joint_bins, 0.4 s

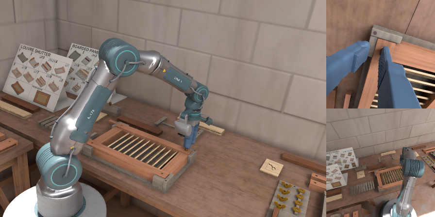R joints 47 24 97 0 59 -118, 399 -399 80, 0 0 -100, -94 33 0, 21. Torso joints 27. Base. Camera -753 -432 761, 90 12 -42, 18 -98 10

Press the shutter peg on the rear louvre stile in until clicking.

128 124 124 129 136 127 60 128 128 128 128
